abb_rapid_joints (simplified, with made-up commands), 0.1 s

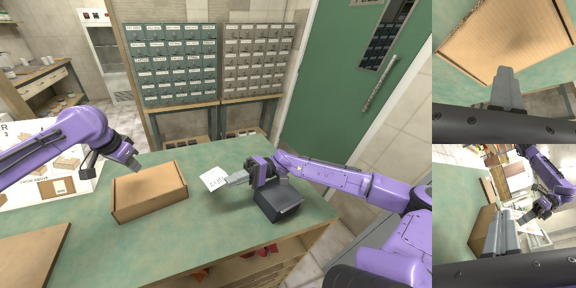R joints 124 89 43 114 22 -77 16, 411 -216 145, 1 100 0, 14 0 99, 0. L joints 105 26 91 81 -50 -96 36, 583 37 159, 20 -26 -94, 76 65 -2, 0. Torso joints 687. Base. Head -25 37. Camera 129 -38 537, 72 -34 -60, -43 -91 0
T_ROB_R: MoveAbsJ [124.1,89.5,42.9,114.2,22.3,-76.8,16.4], v10, fine, tool0;
T_ROB_R: g_MoveTo 0.0;
T_ROB_L: MoveAbsJ [105.3,26.4,90.9,81.3,-49.7,-96.2,36.2], v10, fine, tool0;
T_ROB_L: g_MoveTo 0.0;
Set_torso [686.5];
Set_base [0.0,0.0,0.0];
Set_head [-25.2,36.8];

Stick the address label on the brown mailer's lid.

T_ROB_R: MoveAbsJ [119.7,73.6,43.8,110.7,32.4,-66.9,4.9], v800, fine, tool0;
T_ROB_R: g_MoveTo 0.1;
T_ROB_L: MoveAbsJ [104.0,24.3,92.6,78.6,-52.9,-97.8,22.1], v150, fine, tool0;
Set_head [-25.1,36.8];
